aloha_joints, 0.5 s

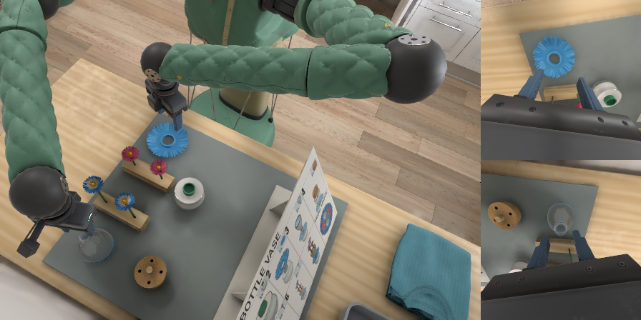R joints 102 1 -102 56 -74 87 28, 939 170 1017, 0 0 -100, 42 -91 0, 44. L joints 127 42 -121 129 108 -71 62, 578 136 1003, 0 0 -100, 24 97 0, 63. Torso joints 587. Base. Camera 976 545 1807, -44 -20 -88, -55 83 9
[2.213, 0.742, -2.116, 2.257, 1.879, -1.234, 1.088, 0.57, 1.786, 0.012, -1.774, 0.972, -1.289, 1.522, 0.495, 0.40, 0.587, 0.000, 0.000, 0.000]

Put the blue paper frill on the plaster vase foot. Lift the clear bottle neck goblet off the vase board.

[2.126, 0.675, -2.167, 2.261, 1.765, -1.140, 1.156, 0.57, 1.788, 0.012, -1.773, 0.975, -1.289, 1.521, 0.497, 0.40, 0.586, 0.000, 0.000, 0.000]
